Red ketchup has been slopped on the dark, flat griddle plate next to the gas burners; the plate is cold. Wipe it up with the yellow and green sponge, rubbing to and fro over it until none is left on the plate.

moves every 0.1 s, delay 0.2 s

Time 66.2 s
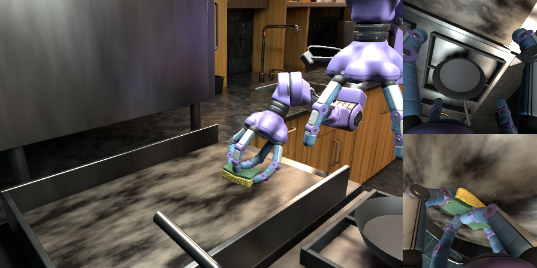C520 R535606455450581469565512425080t500450679i489499661m499550679r468499679 L582560406500600500468500595195t500610679i610500679m500390679r390500679

R468506526491499487500
R459503533492500487500
R457501534494500490500
R456502534497500494500
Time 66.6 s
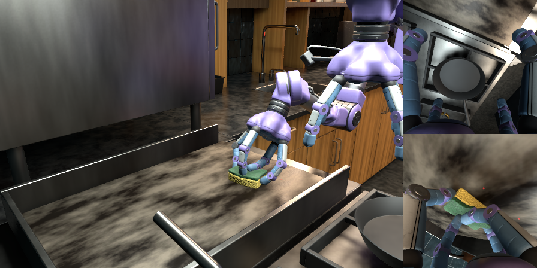C520 R535606456458582462566499425081t500451679i489501661m499551680r468501679 L582560406500600500468500595195t500610679i610500679m500390679r390500679

R457502533
R459503531t500503500
R467503526500500500500t500504500
R483503515t500503500
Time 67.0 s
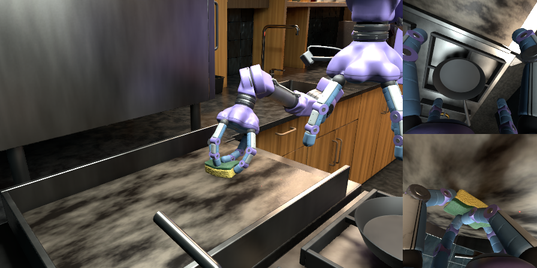C520 R518606469466583457566488426080t500452679i490501662m500552680r468501679 L582560406500600500469500595195t500610679i610500679m500390679r390500679

R495503505t500502499
Rt500501499
Rt500499500
R498496502
